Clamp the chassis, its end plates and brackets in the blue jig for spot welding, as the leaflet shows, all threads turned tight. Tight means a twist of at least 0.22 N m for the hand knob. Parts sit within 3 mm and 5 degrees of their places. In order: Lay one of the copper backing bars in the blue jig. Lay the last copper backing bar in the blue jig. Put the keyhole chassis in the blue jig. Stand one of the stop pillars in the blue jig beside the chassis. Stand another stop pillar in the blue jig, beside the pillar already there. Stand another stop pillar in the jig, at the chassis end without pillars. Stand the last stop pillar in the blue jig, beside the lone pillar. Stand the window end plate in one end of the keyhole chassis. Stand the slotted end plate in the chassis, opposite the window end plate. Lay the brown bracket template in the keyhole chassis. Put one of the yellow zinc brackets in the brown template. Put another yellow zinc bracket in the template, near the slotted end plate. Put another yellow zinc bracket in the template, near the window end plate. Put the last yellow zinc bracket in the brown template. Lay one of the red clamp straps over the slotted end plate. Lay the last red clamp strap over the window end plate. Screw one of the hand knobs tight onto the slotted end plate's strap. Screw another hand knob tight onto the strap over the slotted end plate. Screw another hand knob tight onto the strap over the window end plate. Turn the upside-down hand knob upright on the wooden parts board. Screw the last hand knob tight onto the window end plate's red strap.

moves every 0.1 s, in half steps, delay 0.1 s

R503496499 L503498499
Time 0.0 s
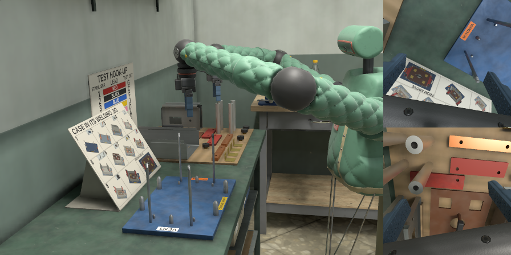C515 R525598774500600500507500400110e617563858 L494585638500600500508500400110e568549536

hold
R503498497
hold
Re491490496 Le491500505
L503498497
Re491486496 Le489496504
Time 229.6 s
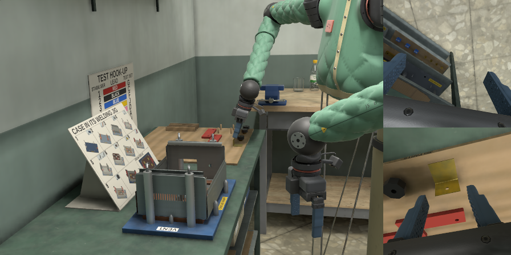C515 R544633730471596507476500403055e604502814 L564624492500600500518500402110e650505426

R490520502
R490526502
R497524503
R500522500
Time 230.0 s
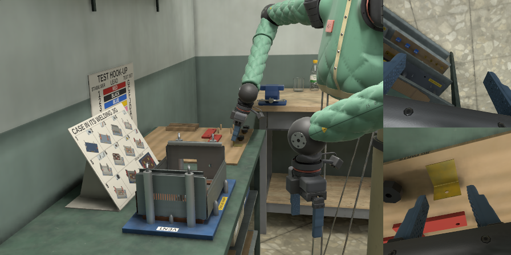C515 R542638731471596507475500403055e600503813 L564624491500600500518500402110e650505426

R503518499
hold
R504502502
hold
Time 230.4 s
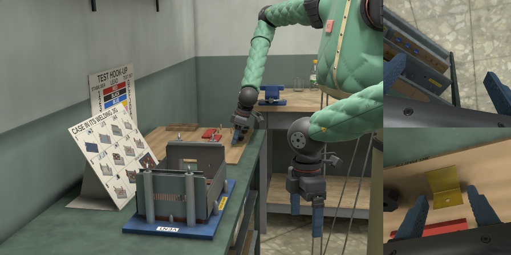C515 R542641731471596507475500403055e597505813 L564624492500600500518500402110e650505426

R500498500500500500460
R500498500500500500460
R500498500500500500460
R503498499500500500490
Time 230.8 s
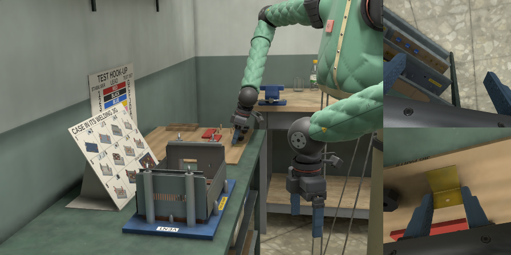C515 R542641731472596507475500403039e597505813 L564624492500600500518500402110e650505426

R503498499500500500490
R502498501500500500490
R502498501
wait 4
R501478498500498500500
R501458494500492500500
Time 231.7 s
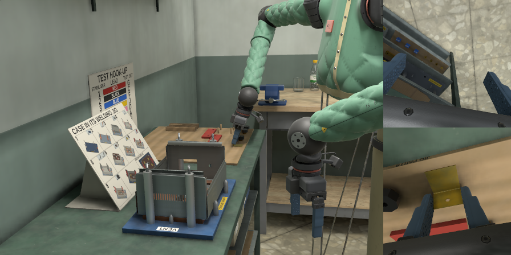C515 R542641731472596507475500403039e597505813 L564624492500600500518500402110e650505426

R497444472500474500500
R491444446499452502500
R485450428501434503500
R483460419501426503500
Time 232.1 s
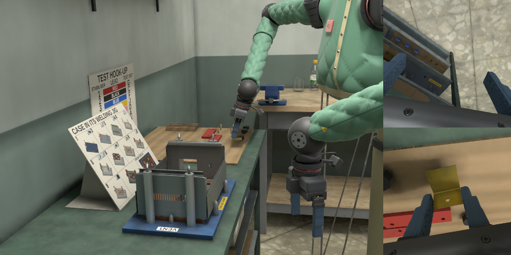C515 R540631725471596502494500400039e601502814 L564624492500600500518500402110e650505426

R483466414502422501500
R483464414499420502500
R485464415499420502500
R487462414499420502500
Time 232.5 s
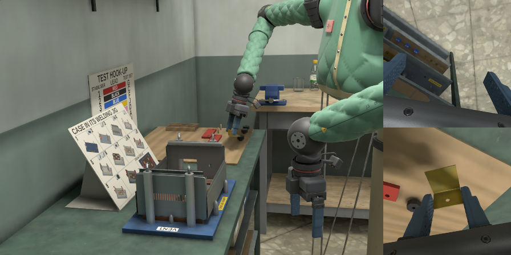C515 R536624708473595487547502412039e595504812 L564625491500600500518500402110e650505426

R487462414499420502500e432514477
R486462416499420502500e424508474
R486462416498418504500
R489466419499422502500
